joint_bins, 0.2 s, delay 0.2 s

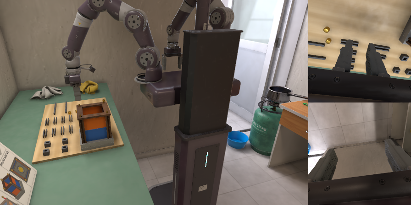R joints -24 3 28 112 0 37 24, 344 -62 213, 0 0 -100, 0 100 0, 94. L joints 66 19 30 102 -1 30 25, 205 515 145, -1 0 -100, -100 0 1, 29. Torso joints 773. Base. Camera -858 496 563, 86 -31 -41, -34 -94 1

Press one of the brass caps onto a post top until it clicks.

128 128 128 128 128 128 128 255 115 154 126 105 128 128 141 78 128 128 128 128
